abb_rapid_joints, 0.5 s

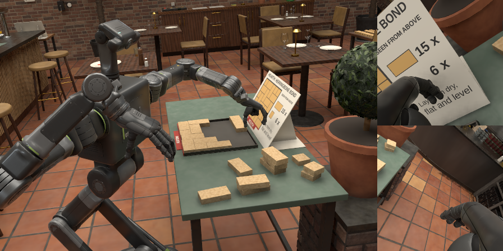R joints 108 81 -59 128 -78 91 -149, 330 -289 350, 0 0 -100, 94 35 0, 96, tips 15 -12 123, 21 106 124, 4 106 125, -13 107 122, -28 104 102. L joints 73 90 -76 117 52 -70 73, 417 486 118, 0 0 -100, -79 -61 0, 74, tips 15 -3 124, 24 -91 125, 7 -91 125, -10 -40 66, -22 -39 59. Torso joints 268. Base. Camera 783 -969 783, -40 82 -41, 91 41 -7
T_ROB_R: MoveAbsJ [108.0,80.9,-58.9,128.2,-77.8,91.2,-148.7], vmax, fine, tool0;
T_ROB_R: g_MoveTo 96.0;
T_ROB_R: Set_thumb [14.9,-12.0,123.1];
T_ROB_R: Set_index [21.1,105.7,124.2];
T_ROB_R: Set_middle [3.9,106.3,125.3];
T_ROB_R: Set_ring [-12.5,106.7,121.6];
T_ROB_R: Set_little [-28.2,104.4,102.2];
T_ROB_L: MoveAbsJ [72.9,90.1,-75.7,116.6,51.8,-70.2,72.6], vmax, fine, tool0;
T_ROB_L: g_MoveTo 73.6;
T_ROB_L: Set_thumb [14.9,-2.6,124.3];
T_ROB_L: Set_index [23.7,-90.9,125.4];
T_ROB_L: Set_middle [6.7,-91.4,125.1];
T_ROB_L: Set_ring [-10.1,-40.1,65.6];
T_ROB_L: Set_little [-21.5,-38.5,59.4];
Set_torso [267.7];
Set_base [0.0,0.0,0.0];

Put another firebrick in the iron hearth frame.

T_ROB_R: MoveAbsJ [108.1,80.9,-58.8,128.2,-77.7,91.3,-148.7], vmax, fine, tool0;
T_ROB_L: MoveAbsJ [80.0,64.1,-78.7,109.3,47.0,-88.7,86.9], vmax, fine, tool0;
T_ROB_L: g_MoveTo 73.7;
T_ROB_L: Set_thumb [15.0,-2.3,124.3];
T_ROB_L: Set_index [23.6,-91.1,125.4];
T_ROB_L: Set_middle [6.6,-91.6,125.1];
T_ROB_L: Set_ring [-10.2,-40.1,65.8];
T_ROB_L: Set_little [-21.4,-39.1,59.1];
